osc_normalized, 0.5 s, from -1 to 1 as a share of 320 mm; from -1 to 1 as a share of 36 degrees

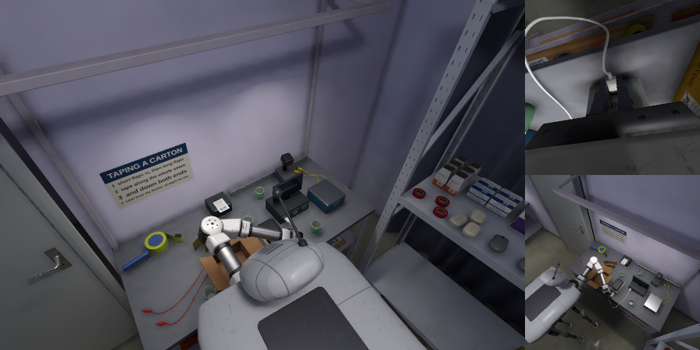R 512 -252 44, 28 3 -96, -6 100 1, 16. Base. Camera -80 179 1253, 65 -35 -68, -48 -88 -1

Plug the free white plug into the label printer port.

[0.004, 0.000, 0.009, -0.005, -0.014, 0.001, 0.84, 0.000, 0.000, 0.000]
